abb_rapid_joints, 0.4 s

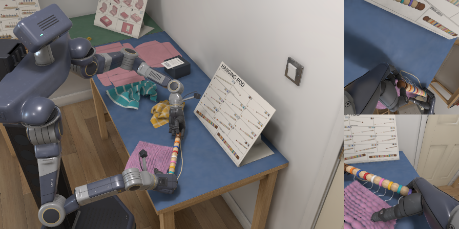R joints 74 26 -90 101 44 -51 26, 486 -93 788, 1 59 -81, 100 3 4, 31, tips 60 -13 115, 21 32 98, 5 34 75, -10 37 59, -15 24 69. L joints 58 68 -99 81 116 -58 90, 498 114 850, -3 -99 -10, -19 -9 98, 9, tips 17 -29 106, 18 -63 108, 6 -44 65, -10 -42 58, -22 -41 52. Torso joints 524. Base. Camera 642 -1079 1953, -11 77 -63, 99 12 -2
T_ROB_R: MoveAbsJ [73.6,26.1,-89.5,100.7,44.5,-51.1,25.5], vmax, fine, tool0;
T_ROB_R: g_MoveTo 31.4;
T_ROB_R: Set_thumb [59.8,-13.0,115.2];
T_ROB_R: Set_index [21.4,32.3,98.1];
T_ROB_R: Set_middle [5.3,34.4,74.8];
T_ROB_R: Set_ring [-10.3,37.0,59.3];
T_ROB_R: Set_little [-15.0,23.9,69.0];
T_ROB_L: MoveAbsJ [58.2,67.9,-98.9,80.9,116.4,-57.6,90.0], vmax, fine, tool0;
T_ROB_L: g_MoveTo 9.3;
T_ROB_L: Set_thumb [17.3,-29.3,106.3];
T_ROB_L: Set_index [17.9,-62.7,108.2];
T_ROB_L: Set_middle [6.3,-44.4,64.5];
T_ROB_L: Set_ring [-10.5,-42.3,57.6];
T_ROB_L: Set_little [-21.6,-41.0,52.0];
Set_torso [524.1];
Set_base [0.0,0.0,0.0];

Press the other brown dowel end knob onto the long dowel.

T_ROB_R: MoveAbsJ [73.7,26.2,-89.6,100.7,44.7,-51.0,25.4], vmax, fine, tool0;
T_ROB_R: g_MoveTo 30.9;
T_ROB_R: Set_thumb [59.6,-13.1,115.9];
T_ROB_R: Set_index [21.0,31.7,98.3];
T_ROB_R: Set_middle [5.3,34.3,74.9];
T_ROB_R: Set_ring [-10.8,40.6,57.1];
T_ROB_R: Set_little [-12.5,24.2,68.0];
T_ROB_L: MoveAbsJ [57.8,67.9,-98.9,81.0,116.2,-57.2,90.6], vmax, fine, tool0;
T_ROB_L: g_MoveTo 0.0;
T_ROB_L: Set_thumb [17.4,-31.4,105.4];
T_ROB_L: Set_index [18.8,-57.4,106.0];
T_ROB_L: Set_middle [6.3,-43.9,65.3];
T_ROB_L: Set_ring [-10.7,-42.5,57.6];
T_ROB_L: Set_little [-20.9,-40.9,52.1];
Set_base [0.2,0.1,0.0];
